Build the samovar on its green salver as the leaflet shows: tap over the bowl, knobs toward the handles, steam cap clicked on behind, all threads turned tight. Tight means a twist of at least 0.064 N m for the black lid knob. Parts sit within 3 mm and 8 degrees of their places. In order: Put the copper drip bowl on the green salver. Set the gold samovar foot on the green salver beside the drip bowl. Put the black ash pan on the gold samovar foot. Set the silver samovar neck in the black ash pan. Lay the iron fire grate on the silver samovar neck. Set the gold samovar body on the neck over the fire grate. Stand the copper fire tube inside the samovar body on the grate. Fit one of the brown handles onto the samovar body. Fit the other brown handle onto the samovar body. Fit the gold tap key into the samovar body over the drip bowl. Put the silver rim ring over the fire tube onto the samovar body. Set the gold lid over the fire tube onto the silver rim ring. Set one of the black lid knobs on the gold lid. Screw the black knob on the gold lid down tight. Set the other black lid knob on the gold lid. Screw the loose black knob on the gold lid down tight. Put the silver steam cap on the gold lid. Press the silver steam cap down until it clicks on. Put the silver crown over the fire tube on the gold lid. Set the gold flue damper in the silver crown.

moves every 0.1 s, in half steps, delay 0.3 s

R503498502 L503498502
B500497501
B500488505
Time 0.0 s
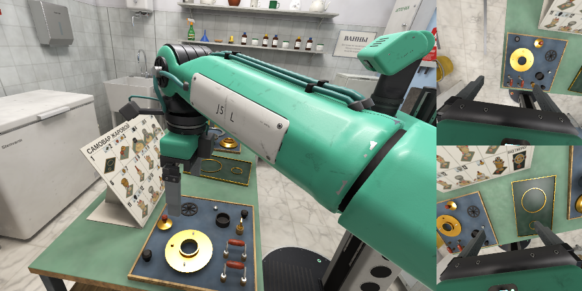C527 R494575433500600500521500598110e547532509 L487563330500600500520500598110e548522261

L502496504 B501475510
B502463515
B503453518
B503445521
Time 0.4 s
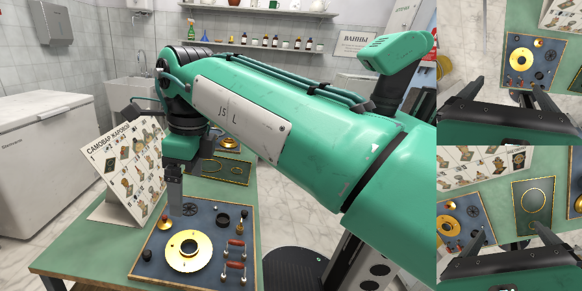C527 R494575434500600501520499598110e547532510 L488563331500600501519499598110e549522262

B504438524
B504435526
B504434526
B504436525
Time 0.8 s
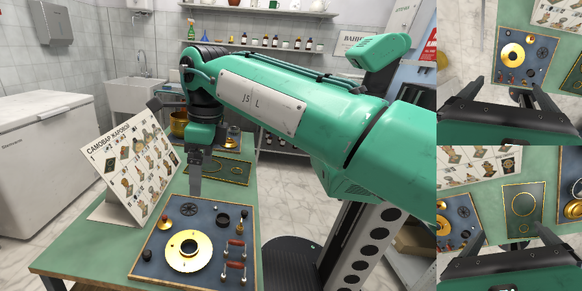C527 R495575448500600500514500599110e544532525 L494563345500600500514500599110e558522277

L503498500 B504440524
B503446521
B502454518
B501465514
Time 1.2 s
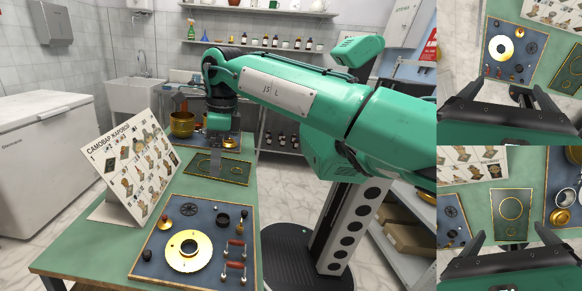C527 R495575465500600500506500600110e538532545 L502562362500600500506500600110e571522299

B501477509
B501489504
hold
hold
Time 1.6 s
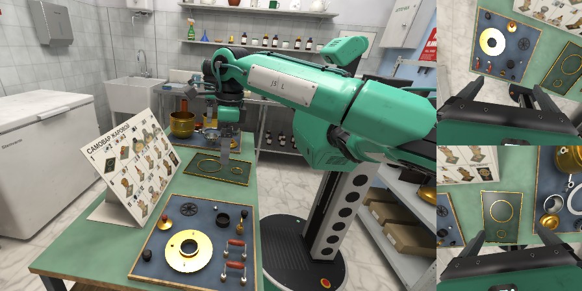C527 R494575476500600500502500600110e532532559 L506562374500600500502500600110e579522315

hold
R503498502
hold
hold
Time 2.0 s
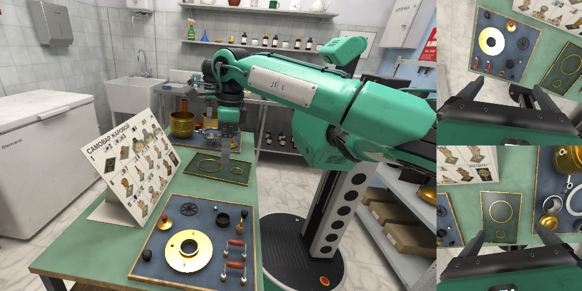C527 R494575476500600500501500600110e531532561 L506563373500600501501499600110e580522317

hold
hold
R501490516500502500460 L508482503500504500460
R498484533497506500460 L513474507500508500460
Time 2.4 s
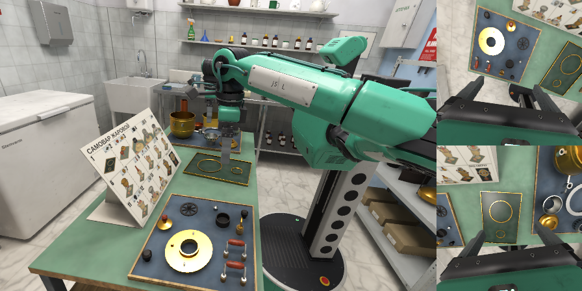C527 R494575477500600500501500600110e531532561 L506563374500600500501500600110e580522318

R493494569494512501460 L522504511499514502469
R488512602494516501460 L528550513499518502500
R482522620494520501460 L521580508500514500500
R483524623494520501479e548526591 L512588504500508500500e501530488
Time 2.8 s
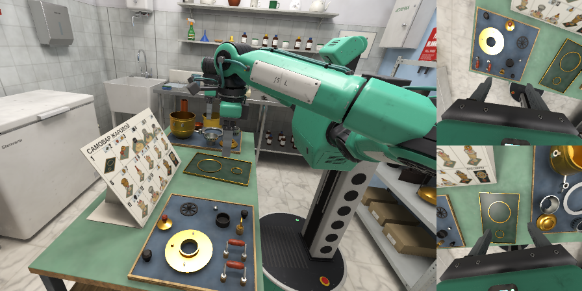C527 R493573481499600499504501600069e532531563 L508560374500600501505499600067e580521318

R483524623494522501500e551526586 L506584502e497522493
R484524624494522501500e556528583 L503574502
R484524624494522501500e557532575 L503566502
R483524623493520503500e555526564 L503564500
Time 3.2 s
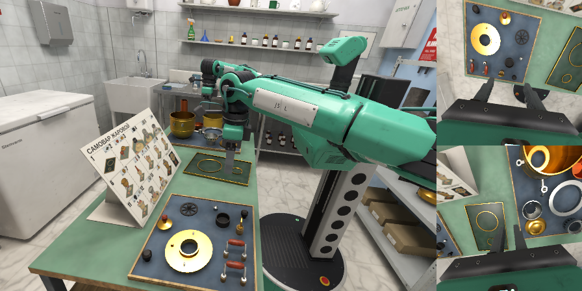C527 R490578506498600495518505598020e541537582 L511577375499600500514500599066e582528314

R481524622493520503500 L503562500
R482524625494522501500 L502562501
R482522625496522502500 L502562501
R481522622495520504500 L502564501
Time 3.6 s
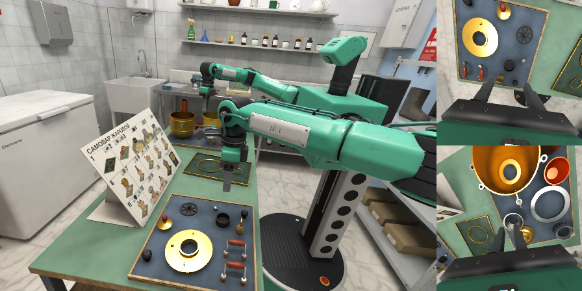C527 R486583532496599490533511594020e554542598 L511591375499600500514500599066e581532313

R484522614495520504500 L503564500
R486524606495518504500e537514527 L503562500e486534499
R487532594498516503500 L503562500e484530501
R489544583498514503500 L503560500
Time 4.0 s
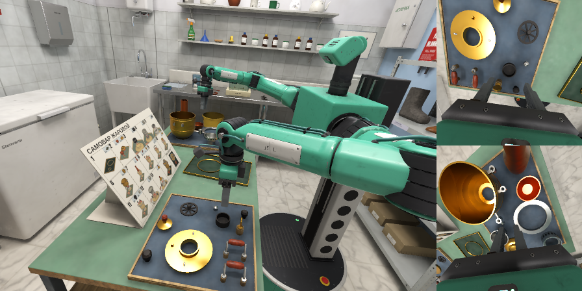C527 R482588558493599487547515587020e566548609 L511605376500600500514500599066e580537312

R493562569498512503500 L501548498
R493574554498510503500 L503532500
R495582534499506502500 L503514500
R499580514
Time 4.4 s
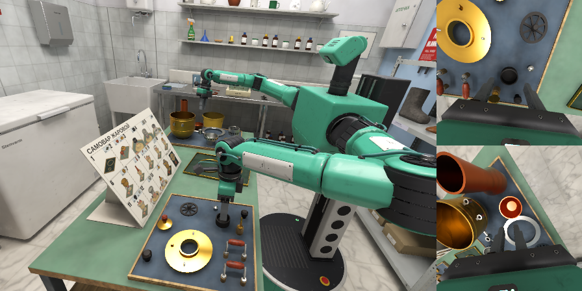C527 R480597577489598485556519581020e573552614 L511619376500600500514500599066e577543312

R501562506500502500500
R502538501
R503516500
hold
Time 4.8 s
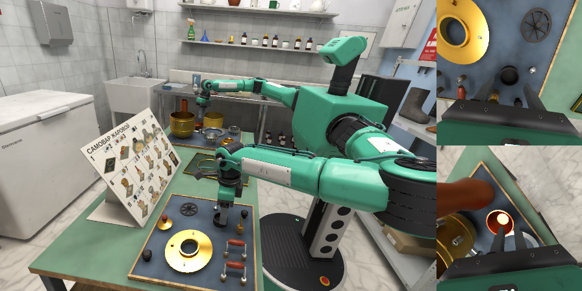C527 R479614584488598484559520578020e576558615 L511622376499600500514500599066e577544312

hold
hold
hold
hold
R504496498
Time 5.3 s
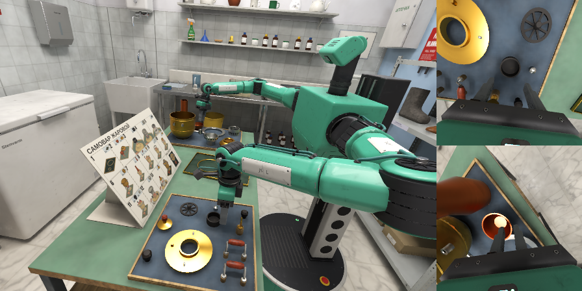C527 R479617584488598484560520578020e576559615 L511622376499600500514500599066e577544312

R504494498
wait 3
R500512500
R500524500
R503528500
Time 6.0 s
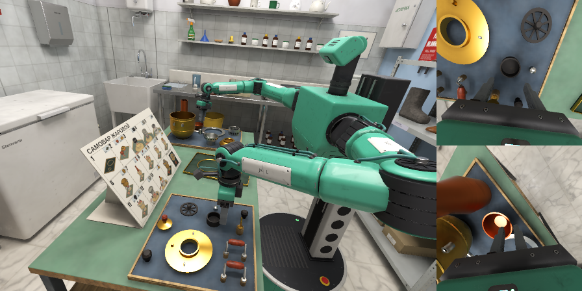C527 R479617584488598484560520578020e576559616 L512622376499600500514500599066e577544312

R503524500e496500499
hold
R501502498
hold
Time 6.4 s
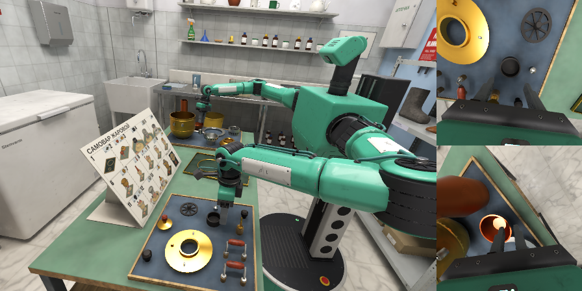C527 R479621584488598484559520578020e576561615 L511622376499600500514500599066e577544312

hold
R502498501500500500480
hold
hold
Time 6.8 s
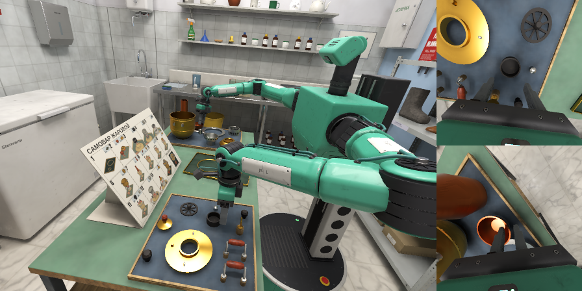C527 R479623583488598484559520578020e575560615 L512622376499600500514500599066e577544312

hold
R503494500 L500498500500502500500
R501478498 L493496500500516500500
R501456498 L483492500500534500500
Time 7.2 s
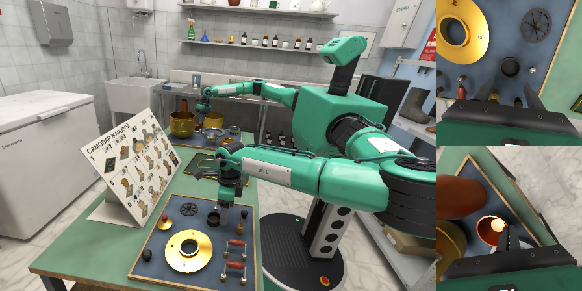C527 R479623584488598484559520578003e575560615 L512622376499600500514500599066e577544312

R501432498 L473492500500552500500e475490514
R501414498 L468496499500560500500e470490518
R501406498 L474502499500550500500
R503406500 L484506501500532500500
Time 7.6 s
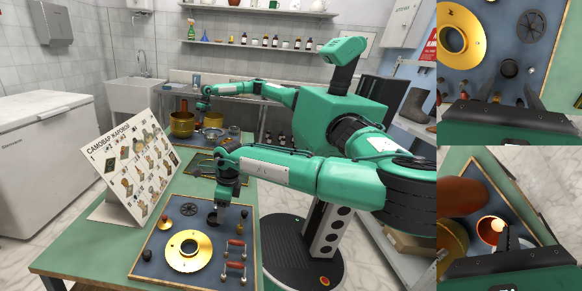C527 R479620584488598484560520578003e576559615 L510621376499600500522500598066e576544313

R504402495 L493504500500516500500
R505398489
R515406469
R529420447e495470494
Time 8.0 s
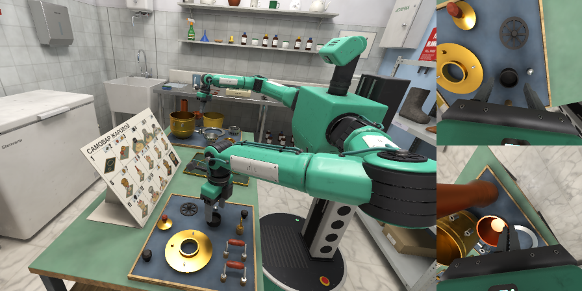C527 R479603584488598484560520578003e576554615 L504621376500600500556500583066e571543315

R540452423500502500500
R548482409
R554508398500502500500
R555518392500502500500
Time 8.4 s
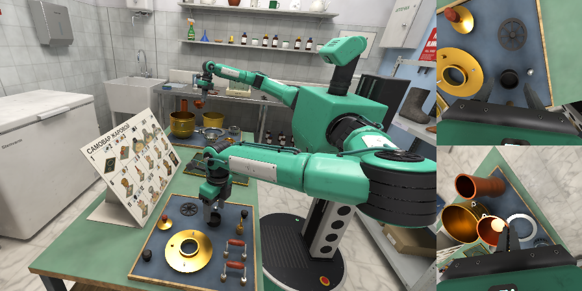C527 R481584579488598484560520578003e575549614 L503621376500600500559500581066e571543315

R556524388498502499500e486498492
R557526386497502500500e479496488
R559526387497504500500e473494483
R559526387
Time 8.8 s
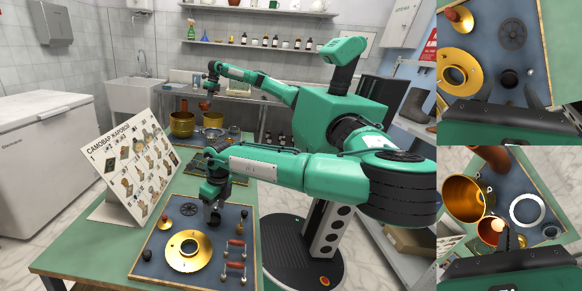C527 R492582557487598485561519577003e575548614 L503621376500600500559500581066e571543315

R557524386498502499500
R557526386500502500500
R556524388
R558524389498502499500e437488447
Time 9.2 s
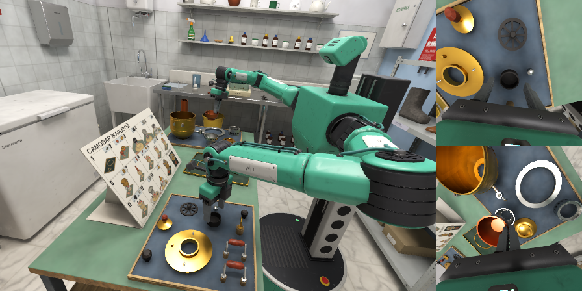C527 R503587533487598485563520575003e570547611 L503621376500600500559500581066e571543315

R558524389498504499500e433486439
R561524388e428488429
R559524387499502502500e425492416
R557524390e428490409
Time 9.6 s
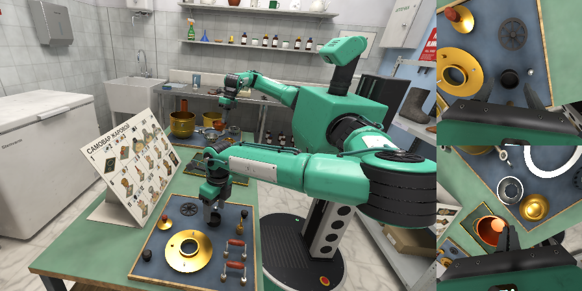C527 R514593509487598486564520574003e558545602 L503622376500600500559500581066e571543315

R552524400498502499500
R548526409498502499500
R543540423
R537554435499502502500
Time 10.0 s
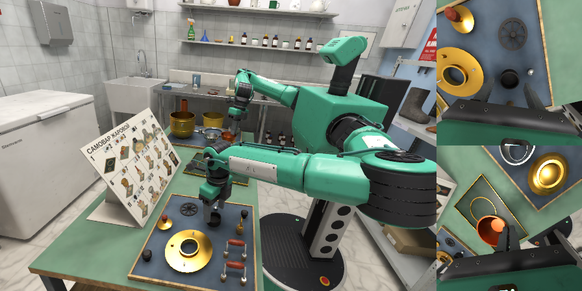C527 R525598488486598486565520573003e542542585 L503622376500600500559500581066e571543315

R526568454
R517572470
R511558488
R507536497e495520489
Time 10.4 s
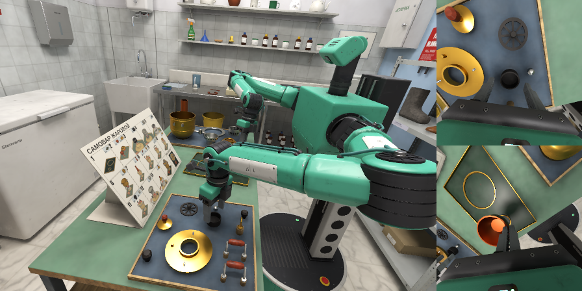C527 R534608467486598486567520572003e531545566 L503622376500600500559500581066e571543315

R502516501e499506502 L503498502
hold
hold
hold
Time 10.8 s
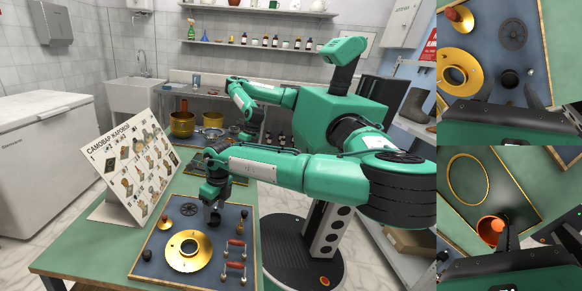C527 R537619463486598486567520572003e527552561 L503622376500600500559500581066e571543315

hold
hold
R502498504 L502496504
hold
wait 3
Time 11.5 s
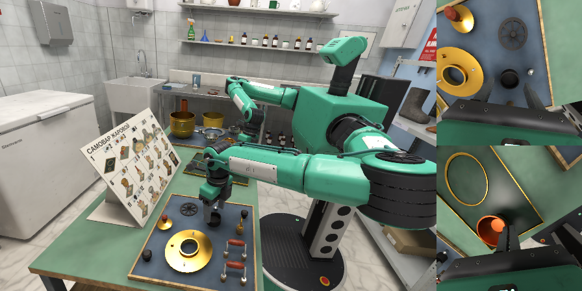C527 R536621463486598486567520572003e527552561 L504622376500600500559500581066e571543315

R502502501
R503506500500500503500
R503508500
R502508501
R503508502
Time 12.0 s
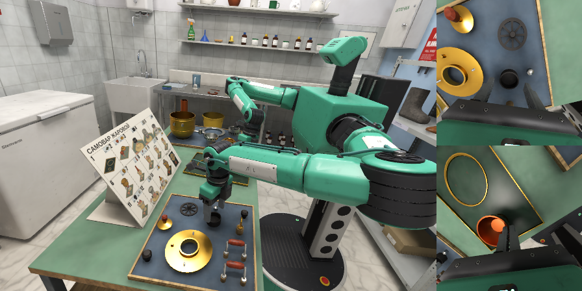C527 R536621463486598486567520572003e527552561 L504622376500600500559500581066e571543315

R503508502
R502506501
R502504501
R502502501
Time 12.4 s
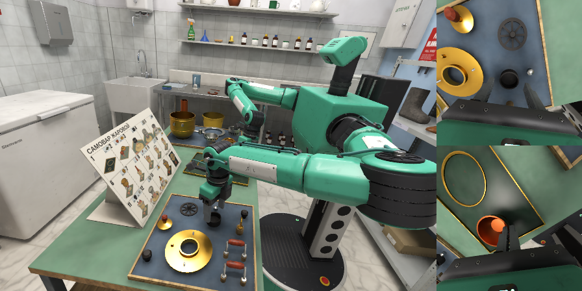C527 R537624463485598486566520572003e527553560 L503622376500600500559500581066e571543315

R502502501
hold
hold
R502502501500500500540
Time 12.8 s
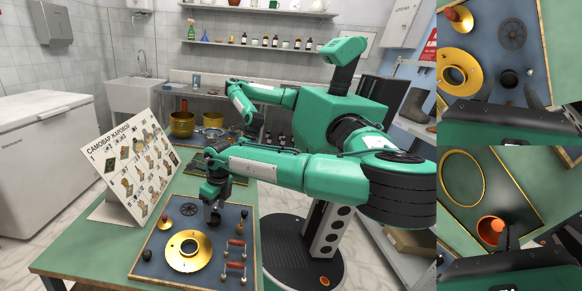C527 R536625463485598486566520572003e527554560 L503622376500600500559500581066e571543315

R502502501500500500540
R502500501500500500540
R503498502500500500540
R503498502500500500534
hold
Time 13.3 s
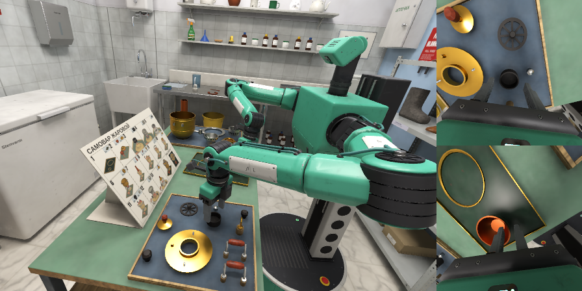C527 R536625463485598486566520572033e527555560 L503622376500600500559500581066e571543315

hold
hold
R502488504
R501470508
R497458532501500498500
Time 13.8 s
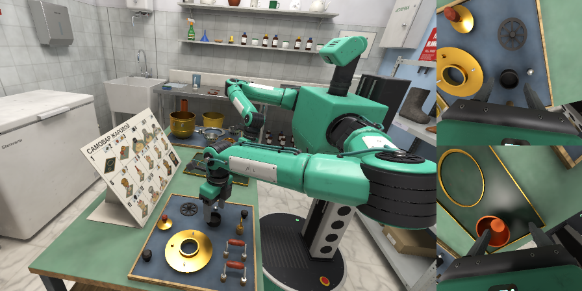C527 R537625463485598486566520572085e527555560 L504622376500600500559500581066e571543315

R488460568505498496500
R479470598506496495500
R476484616507496493500e559488609
R474494625509498491500e569492609
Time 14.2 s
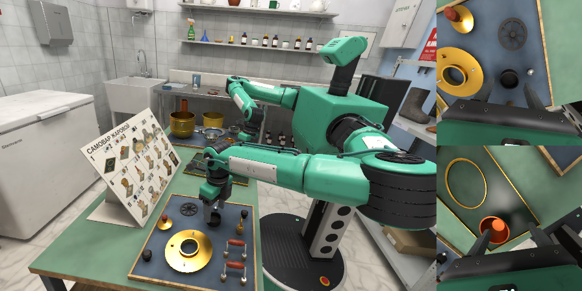C527 R536620466485598487566520572085e528551563 L503622376500600500559500581066e571543315

R475498627509498491500e577496605
R473496626509496491500
R473496626510496493500
R475498617510496493500
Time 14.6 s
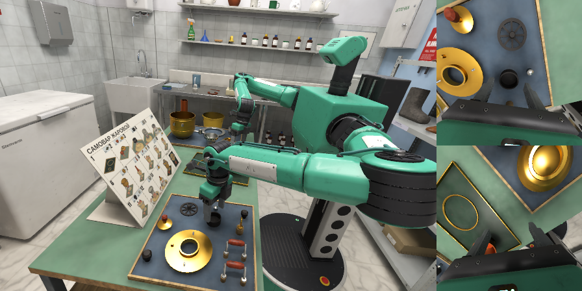C527 R531616492491599492566512575085e541548585 L504622376500600500559500581066e571543315

R480502604507498493500
R485508576506498495500
R494518540
R497518515e502502501
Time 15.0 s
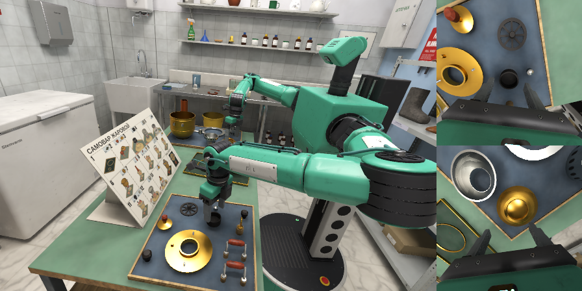C527 R526616515497600497564504577085e558550603 L504621376500600500559500581066e571543315

R500510503
hold
hold
hold
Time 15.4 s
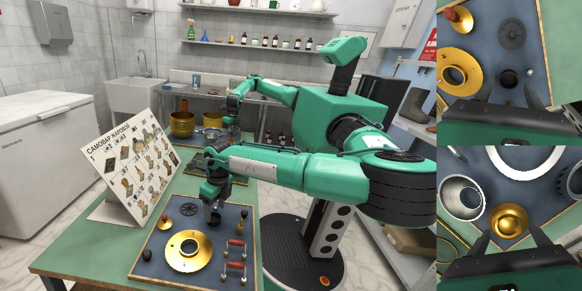C527 R524619525500600500563501577085e564552608 L504621376500600500559500581066e571543315

hold
hold
R501498498
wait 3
R503512500
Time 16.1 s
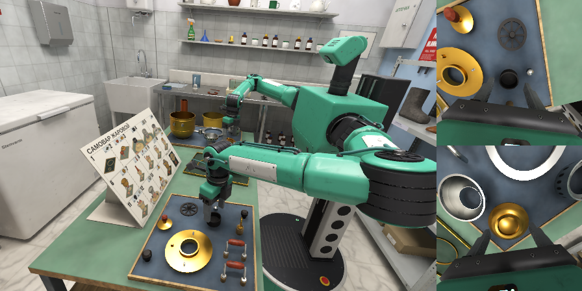C527 R524619525499600500563500577085e564551608 L503621376500600500559500581066e571543315

R501522498
R501526498
R500520500
R502512501
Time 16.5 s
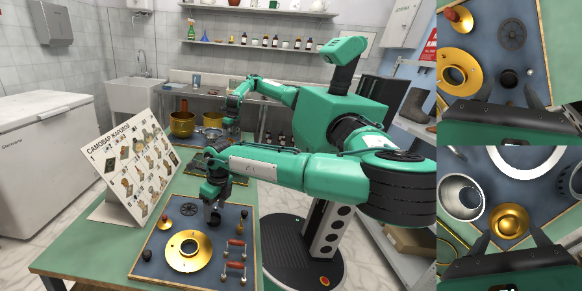C527 R524621525499600500563500577085e564552608 L504621376500600500559500581066e571543315

hold
hold
hold
R502498501500500500460
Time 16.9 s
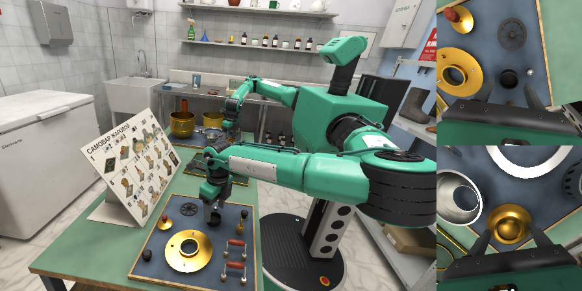C527 R524625525500600500563500577085e563554608 L503621376500600500559500581066e571543315

R502498501500500500460
R503500500500500500490
R503500500500500500490
R503490500500500500490
R502472501500500500490
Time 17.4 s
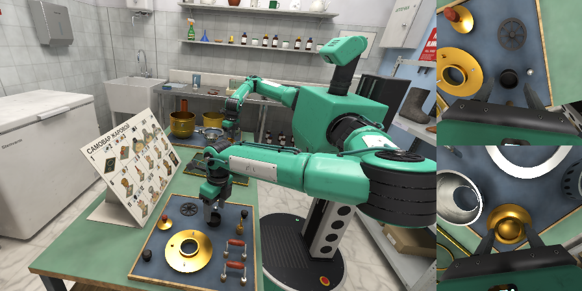C527 R524625525500600500563500577064e563554608 L504621376500600500559500581066e571543315

R500444497
R498416489e496460492
R489406467
R476418444
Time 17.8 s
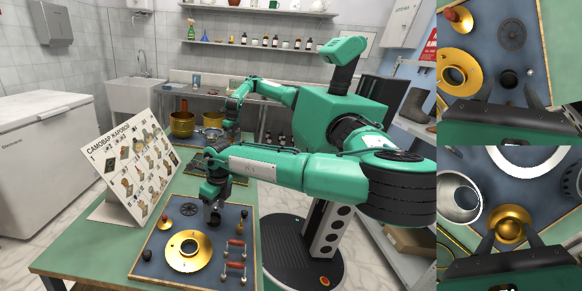C527 R524623525500600500563500577064e563553608 L503622376500600500559500581066e571543315

R467450419
R462482406
R460506398
R457516392499502502500e421496401
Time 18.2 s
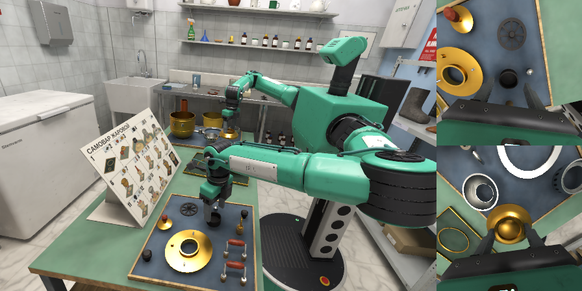C527 R521606519500600500563500577064e559545603 L504621376500600500559500581066e571543315

R455520388e426500395
R456522387e432508389
R458524391e441514391
R459522399499502502500e452516396
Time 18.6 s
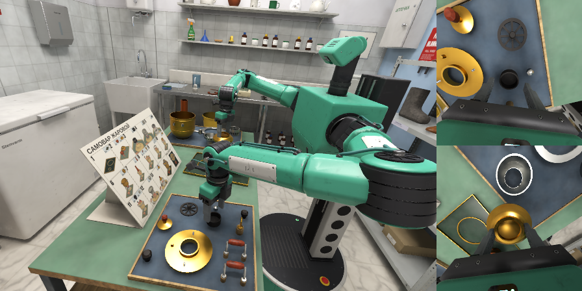C527 R513605500500600500563500577064e542543585 L503622376500600500559500581066e571543315

R465532415e463524412
R473548439e473532431
R484552464e483532456
R493540485
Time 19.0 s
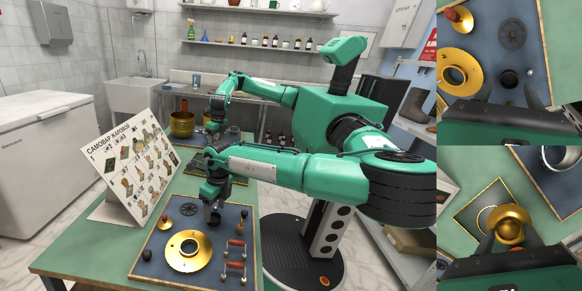C527 R502611474500600500564500576064e529545563 L503622376500600500559500581066e571543315

R500522500
R500508503
hold
R502496501
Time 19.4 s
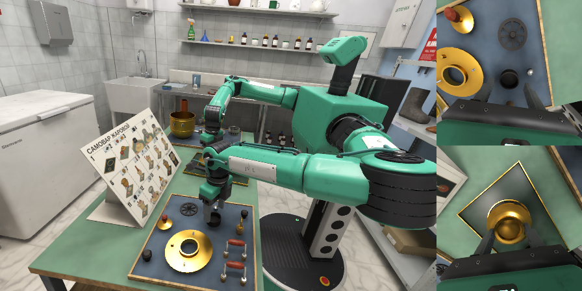C527 R498620465500600500565500576064e525550553 L503622376500600500559500581066e571543315

hold
hold
hold
R504496505
hold
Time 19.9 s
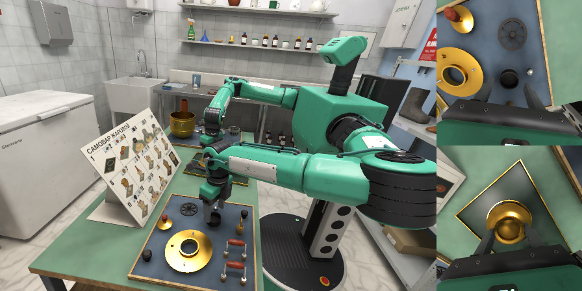C527 R498623465499600500565500576064e525551552 L503622376500600500559500581066e571543315

hold
R502494501
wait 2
R502498501 L503502502
R502500501 L503506502
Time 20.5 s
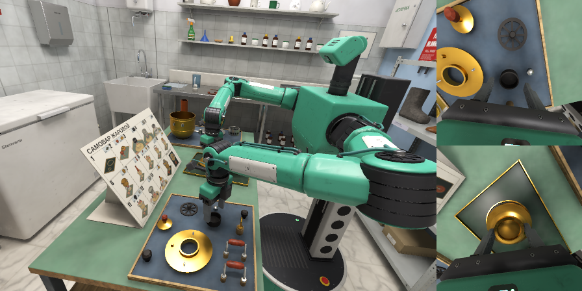C527 R498623465499600500565500576064e525551553 L503622376500600500559500581066e571543315

R502502501502500501500 L502508501
R502502501 L502508501
R502502501 L502508501
R502502501 L502506501
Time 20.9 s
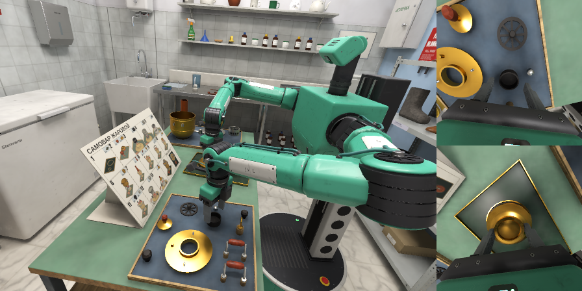C527 R498623465499600500565500576064e525551553 L504623376500600500559500581066e571543315

R502502501 L502506501
R502502501 L502508501
R502502501 L502508501
L503508502
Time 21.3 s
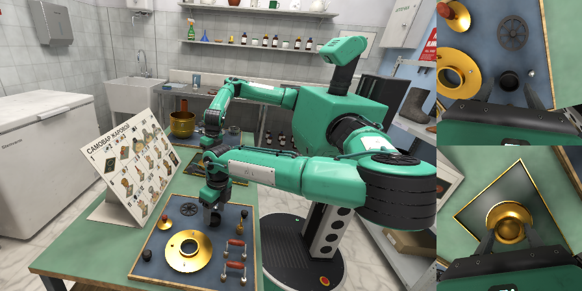C527 R498624465499600501565500576064e524552552 L503625376500600500559500581066e570544316

R500498503 L503506502
R500498503 L503506502
R503500502
R503500502
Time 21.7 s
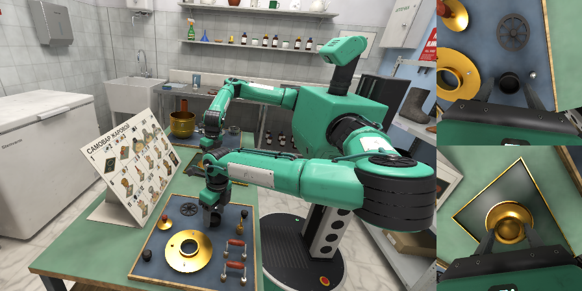C527 R497626465499600501565500576064e524553552 L503627376500600500559500581066e570545316

hold
hold
R502500501500500500527 L502498501500500500460
L502498501500500500460
L502498501500500500460
